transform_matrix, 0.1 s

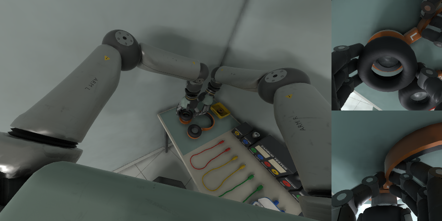R 614 -104 26, -34 30 -89, -66 -75 0, 0, tips 0 -9 144, 23 13 143, 0 8 146, -23 9 145. L 553 -34 66, -1 1 -100, -13 -99 -1, 73, tips 0 46 145, 23 -38 146, 0 -44 147, -23 -38 146. Base. Camera 129 14 625, 60 12 -79, 19 -98 0
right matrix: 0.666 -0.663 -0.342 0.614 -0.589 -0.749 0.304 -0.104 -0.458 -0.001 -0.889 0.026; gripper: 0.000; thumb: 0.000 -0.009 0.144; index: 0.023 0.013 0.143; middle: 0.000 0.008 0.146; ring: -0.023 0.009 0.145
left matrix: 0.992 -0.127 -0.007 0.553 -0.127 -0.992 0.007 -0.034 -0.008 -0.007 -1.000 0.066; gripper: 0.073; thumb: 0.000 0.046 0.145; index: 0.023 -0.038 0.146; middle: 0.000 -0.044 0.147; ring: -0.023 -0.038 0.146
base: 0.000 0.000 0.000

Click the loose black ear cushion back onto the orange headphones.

right matrix: 0.669 -0.662 -0.337 0.614 -0.590 -0.749 0.301 -0.104 -0.452 -0.003 -0.892 0.023; thumb: 0.000 0.019 0.128; index: 0.023 -0.003 0.135; middle: 0.000 -0.016 0.132; ring: -0.023 -0.007 0.137
left matrix: 0.992 -0.127 -0.007 0.554 -0.127 -0.992 0.008 -0.035 -0.008 -0.007 -1.000 0.063; gripper: 0.058; thumb: 0.000 0.005 0.134; index: 0.023 -0.015 0.141; middle: 0.000 -0.017 0.143; ring: -0.023 -0.015 0.142
